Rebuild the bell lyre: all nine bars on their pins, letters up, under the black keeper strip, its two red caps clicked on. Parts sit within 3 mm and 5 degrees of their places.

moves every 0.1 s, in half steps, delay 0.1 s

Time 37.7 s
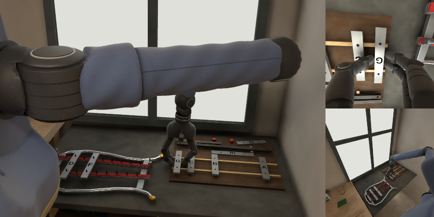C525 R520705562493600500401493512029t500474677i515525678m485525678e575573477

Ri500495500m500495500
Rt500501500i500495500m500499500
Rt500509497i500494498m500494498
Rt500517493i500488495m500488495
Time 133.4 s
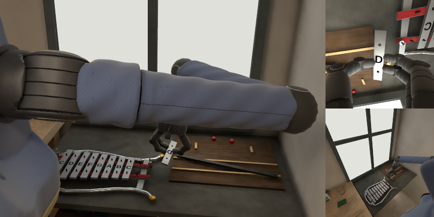C525 R511692555495598521403490521018t500477658i515518660m485518660e581598453

R473498485501416488500
R473498487503416488500
R472498489503416488500
R473498487502416490500
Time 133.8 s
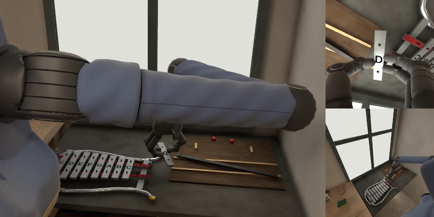C525 R505692552491598518408499461018t500477658i515518660m485518660e581597455

R473496487504418492500
R475496487504418492500e500494506
R475498487506416492500
R472498489506416492500
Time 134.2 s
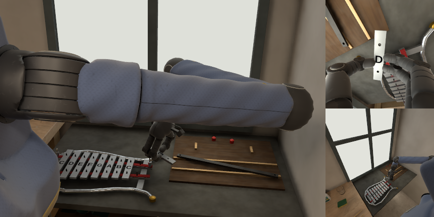C525 R500692550488598514447505415018t500477658i515518660m485518660e580598458

R473498487506416494500
R472496489508416494500
R473496487508416496500
R473498487510416496500
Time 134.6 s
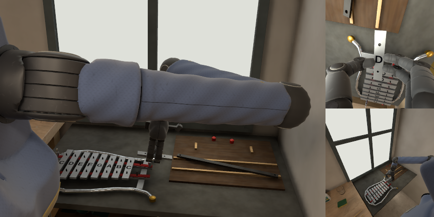C525 R495692547485598510506511401018t500477658i515518660m485518660e579598460

R473498487510416496500e500494506
R473498487510416496500
R472496489510418498500
R474498489512418501500
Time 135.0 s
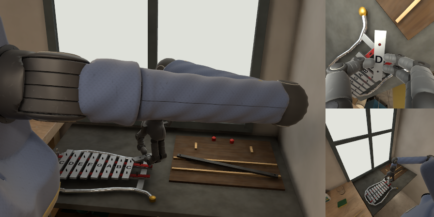C525 R489692545482598507563517424018t500477658i515518660m485518660e579598463

R475502487512420501500
R476510489510430500500e502488506
R480520491510442500500e500482510
R488528493506464500500t500515490i500491497
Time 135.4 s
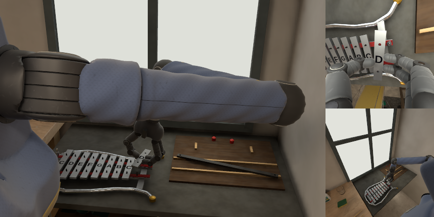C525 R485693542479598504591521466018t500477658i515518660m485518660e578598465

R492530494502482500500
R498518498
R498504498
R498496498
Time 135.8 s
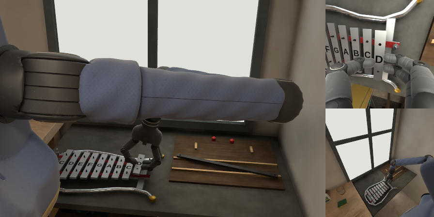C525 R483699542478597502597522489018t500478658i515518660m485518660e577598466

R498496498502500500500
hold
hold
hold
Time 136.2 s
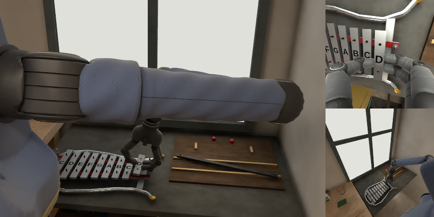C525 R483699542478597503597522489018t500478658i515518660m485518660e577598466

hold
R496500498502498504500
R496502498
R496504498502498504500
R496504500
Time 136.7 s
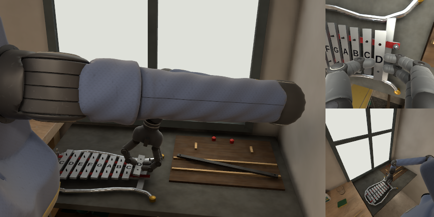C525 R483700542476597503596525490018t500478658i515518660m485518660e578598464

R498506498500500502500
R498508498
R498508498
R496506498
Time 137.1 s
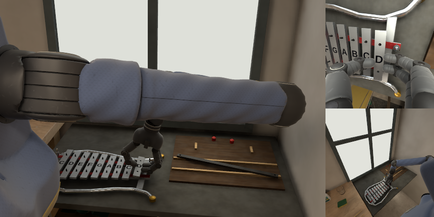C525 R483702542474597503596526490018t500478658i515518660m485518660e578599464

R498506498
R498504500
hold
R498500498
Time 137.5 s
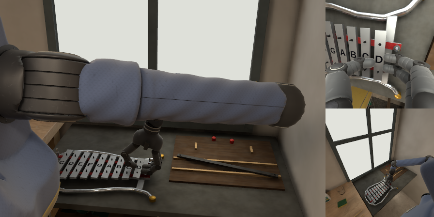C525 R483703542475597503596526490018t500478658i515518660m485518660e578600464

R498500498
hold
R498496498
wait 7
Rt500510494i500493497m500493497
Rt500503498i500498499m500498499
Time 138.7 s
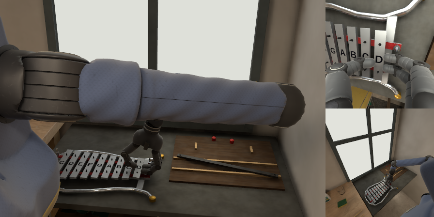C525 R483703542474597503596526490018t500478658i515518660m485518660e578600464

Rt500499500i500501500m500501500
Rt500498500i500503500m500503500
Rt500496500i500504500m500504500
Rt500495500i500506500m500506500
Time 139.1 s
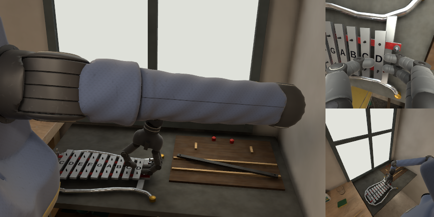C525 R483703542474597503596526490021t500476658i515519660m485519660e578600464

Ri500506500m500507500
Rt500498500m500507500
Rm500507500
Rm500505501
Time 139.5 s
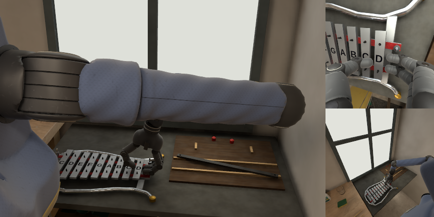C525 R483703542474597503596526490031t500472658i515525661m485525659e578599464

Rt500501500m500504501
R500502498
R502500498m500503502
R502482498500500498500
R498462498500500492500
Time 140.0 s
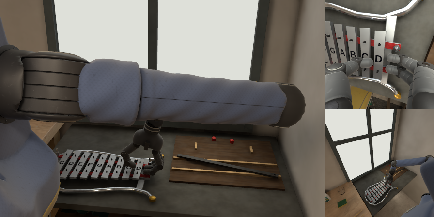C525 R483703542474597503596526490031t500473658i515526661m485526658e578599463

R492442498497500478500m500500501
R490438500496500466500m500497499
R492448504495500468500m500497499e468460591
R494466500495500476500e475440575
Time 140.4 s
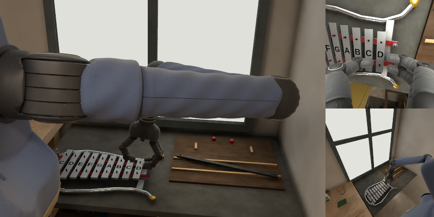C525 R483695541484599502598516490033t500473658i515526661m485529661e575597473

R498478498497500484500e482440553
R500488496e491470524
R500494498e498488506
R498496498500500498500e500502500
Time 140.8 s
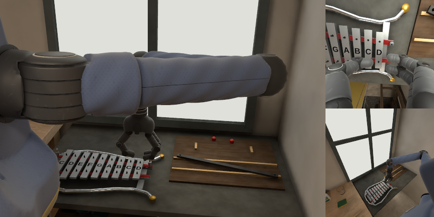C525 R483689542499600500599501489031t500473658i515526661m485527660e571586484

Re500502500
hold
hold
R498498498t500498502i500502501m500501502
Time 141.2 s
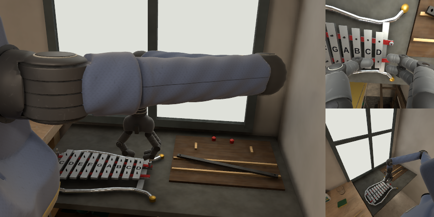C525 R483689542500600500599500489031t500473658i515526661m485527660e571586485

Rt500487511i500514511m500514511
Rt500464520i500537519m500537519
Rt500451518i500555516m500554516
Rt500454508i500549507m500549507
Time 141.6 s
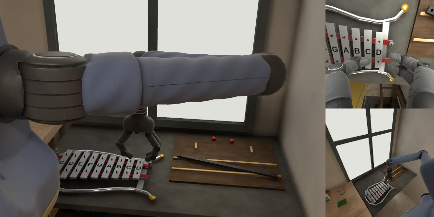C525 R483689542500600500599500489059t500459670i515540672m485541672e571586485

Ri500530499
Rt500483497i500513498m500513498
Ri500504499
hold
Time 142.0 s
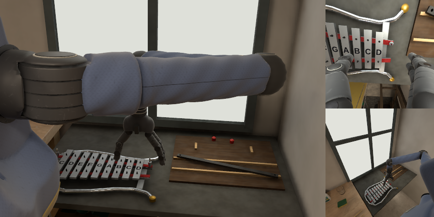C525 R483689542500600500599500489153t500413678i515589679m485589678e571586485

hold
R500480500500502500500t500508500i500493500m500492500e504478496
R508464504500510500500t500512500i500488500m500488500e506456494
R525460517500532500500t500511499m500489499e511432488
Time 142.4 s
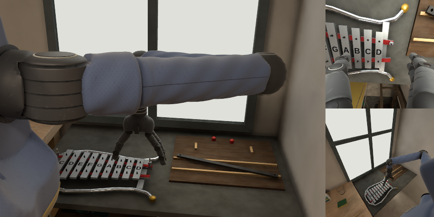C525 R483688542500600500599500489153t500410677i515589679m485589679e571584485

R543470528500554500500t500509499i500490499m500490499
R556486539500568500500t500507500i500490500m500489500
R562498541500572500500t500507500i500489500m500488500
R566508541500574500500t500506500i500489500m500488500
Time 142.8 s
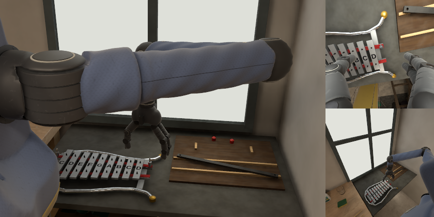C525 R491682547500600500590500456128t500424677i515574678m485574678e573575482

R564510541500574500500t500506500i500489500m500488500
R564510541500576498500t500507500i500489500m500488500
R564508541502578498500t500508500i500489500m500488500
R564508541502576498500t500508500i500489500m500488500
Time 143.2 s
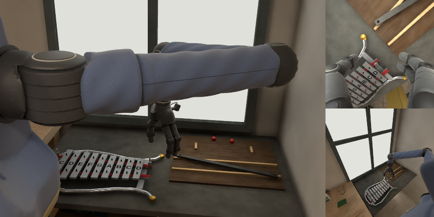C525 R506685556500600499554499416107t500431677i515561678m485559678e575577478

R564510541502576498500t500509500i500489500m500488500
R562512541502574498500t500509500i500488500m500488500
R560514539502572500500t500509500i500488500m500488500
R551522532500562500500t500509500i500488500m500488500
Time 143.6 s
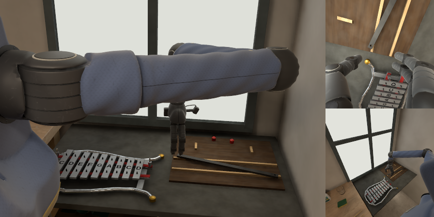C525 R520688565500600500500500400083t500442677i515548678m485545678e575580477

R541530526500548498500t500510500i500488500m500488500e491442524
R523532515502528498500t500512500i500487500m500488500
R514526509502518498500t500512500i500487500m500488500e493444522
R506518500t500512500i500487500m500489500
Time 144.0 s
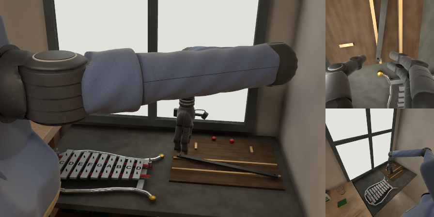C525 R528694571500600499466499406057t500453677i515533678m485531678e574575480

Rt500512500i500494500m500495500
Rt500513500i500494500m500496500
Rt500513500
Rt500502499i500496499m500497499
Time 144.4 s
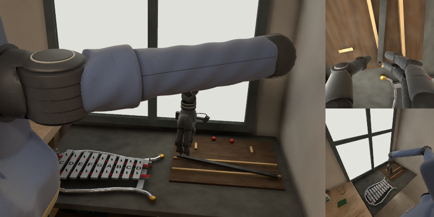C525 R529697571500600500463500407032t500468677i515523678m485522678e573572481

Rt500508497i500492497m500492498
Rt500502499i500499499m500499499
Rt500509498i500496499m500496499
R500496496t500512497i500493498m500494498
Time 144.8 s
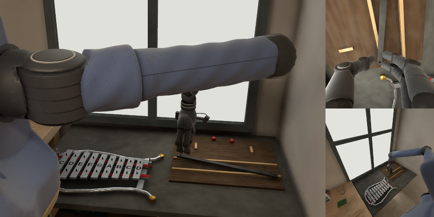C525 R529696572500600500463500407017t500477675i515516677m485517677e573572481

R514496491t500512496i500492497m500492497
R535496484t500497503i500505502m500504502
R563498473t500492504
R586498464m500508503
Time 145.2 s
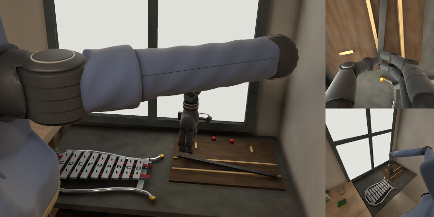C525 R533696570500600500463500407003t500487673i515511675m485512675e575572478

R600496460
R602496459e525500439
R594498462500498498500i500501500e518500449
R577498469e514502461
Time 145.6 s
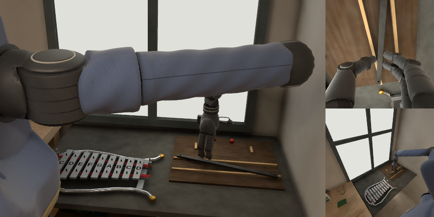C525 R553697562499600500463500407019t500479677i515519678m485520678e580572465

R555500476e509502474
R535502484
R516500491
hold
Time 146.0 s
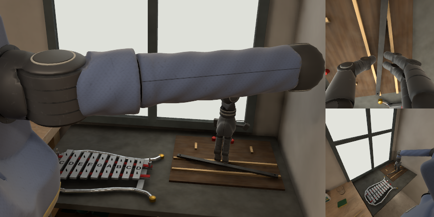C525 R566697558500600500464500407019t500479677i515520678m485520678e582572458

hold
hold
hold
R498510498498500502500
R498522498494502504500
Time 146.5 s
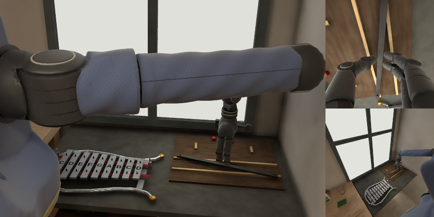C525 R567698557500600500464500407019t500479677i515520678m485520678e583572457

R498526500494502502500
R498520500496500500500
R496516498
R496512498
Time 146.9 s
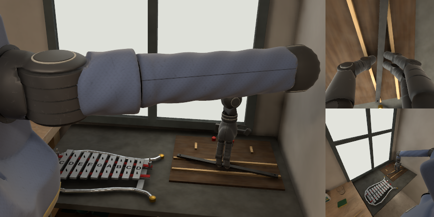C525 R567703557499600496464495407019t500479677i515520678m485520678e581574462

R498506498
hold
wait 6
Rt500505500i500494500m500495500
hold
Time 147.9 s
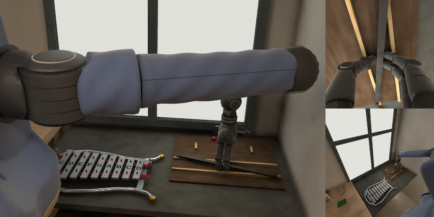C525 R567705557499600496464496407019t500479677i515520678m485520678e581575462

Rt500505500m500494500
Rt500505498i500496498m500496498
Rt500513494i500491496m500491496
Rt500519491i500486494m500487494
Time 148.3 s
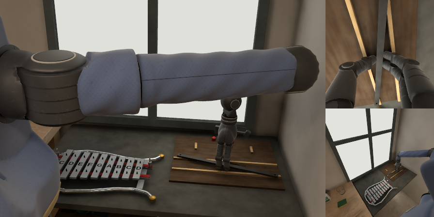C525 R567705557499600496464496407014t500481677i515517679m485517679e581575462

R496484500t500516493i500488495m500488495
R494464500t500517492i500486494m500486494
R480440499t500518492i500485494m500485494
R454426496500498500500t500519492
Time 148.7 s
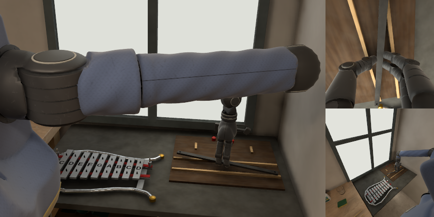C525 R566701557499600496464496407013t500482676i515517678m485517678e581574461

R422432499500496500500i500484494m500485494
R396456501498494500500e491482530
R382480503498494500500e486486543
R376492504498494500500
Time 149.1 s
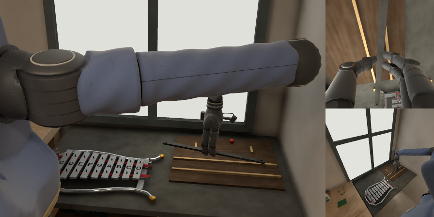C525 R552690557499600496466496406012t500482676i515517678m485517678e581570462

R376498500498494502500e480480555
R374498498500494502500e475478559
R376494498500494502500e475490557
R374496498500494502500e469502565
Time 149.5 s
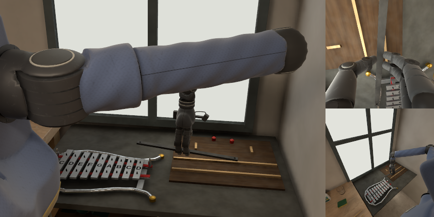C525 R523689558500600496471496405012t500482676i515517678m485517678e577566474

R374496500500494502500e467502567
R374496500500494502500e463500570
R376498500500494500500
R376496500500494500500
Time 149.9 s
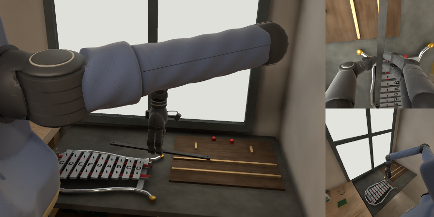C525 R497689558499600496475496403012t500482676i515517678m485517678e569566488

R376498498498494502500
R374498500500494502500e440488581
R374498500500494502500e428468587
R378494501500494500500e426476583
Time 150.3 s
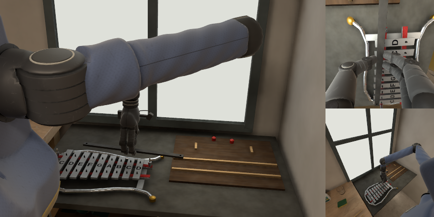C525 R474690558500600495479495402012t500482676i515517678m485517678e557565506

R388496499e433498571
R404500500500496502500e441506557
R426504499500496502500e452510544
R448508498
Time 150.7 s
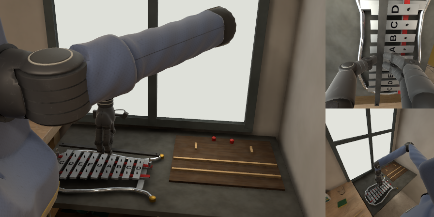C525 R449690559500600495482495402012t500482676i515517678m485517678e542562522

R470508499
hold
hold
hold
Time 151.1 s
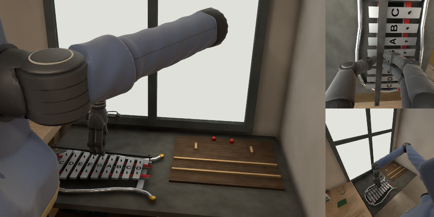C525 R444691559500600495483495402012t500482676i515517678m485517678e536564527

R498496498500498500500
hold
hold
R498498498
hold
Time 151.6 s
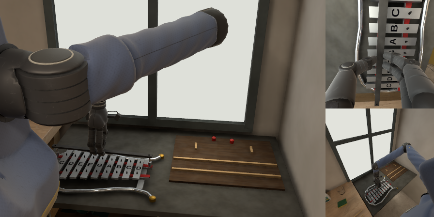C525 R444691559499600495484495401012t500482676i515517678m485517678e537564527

hold
hold
R498498498
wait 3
R498500500500502500500
R500502502
R502506502500502500500
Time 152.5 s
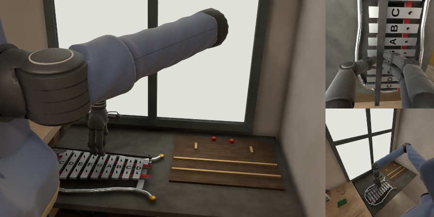C525 R444692559499600495483495402012t500482676i515517678m485517678e537564527

R500508500
R498510500
R498508500
R498508498
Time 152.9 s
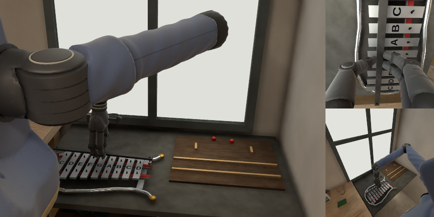C525 R445694559499600495482495402012t500482676i515517678m485517678e537566527

R498508498
R498508498
R498508498
R498506498
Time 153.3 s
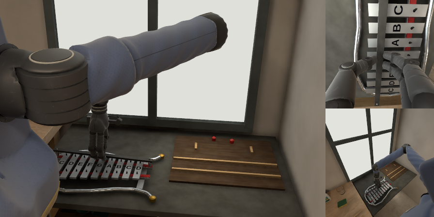C525 R445696559499600495482495402012t500482676i515517678m485517678e537567527

R498502498
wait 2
Rt500510496i500492497m500492497
Rt500501500i500499500m500499500
Rt500498500i500501500m500501500
Rt500497500i500503500m500503500
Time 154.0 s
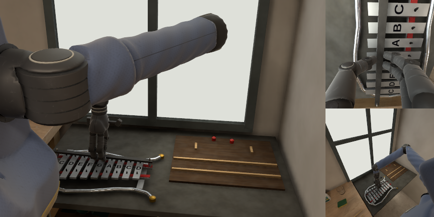C525 R445697559499600495482495402014t500481677i515518678m485518678e536568527

Rt500496500i500504500m500504500
Rt500494500i500506500m500506500
Rt500494500m500504500
Rt500494501i500503500
